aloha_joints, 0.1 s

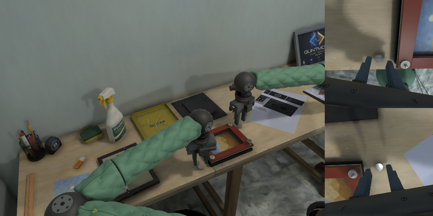R joints 86 41 -85 115 88 -94 -114, 684 -96 42, 0 0 -100, 14 -99 0, 33. L joints 91 56 -91 133 90 -89 60, 562 193 43, 0 0 -100, -29 -96 0, 33. Torso joints 452. Camera -35 563 844, 75 -29 -60, -42 -90 -9
[1.594, 0.978, -1.587, 2.319, 1.573, -1.561, 1.047, 0.30, 1.501, 0.709, -1.478, 2.008, 1.537, -1.634, -1.986, 0.30, 0.452]

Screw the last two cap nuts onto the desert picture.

[1.591, 0.979, -1.588, 2.320, 1.568, -1.559, 1.046, 0.30, 1.498, 0.709, -1.479, 2.008, 1.533, -1.632, -1.985, 0.30, 0.452]
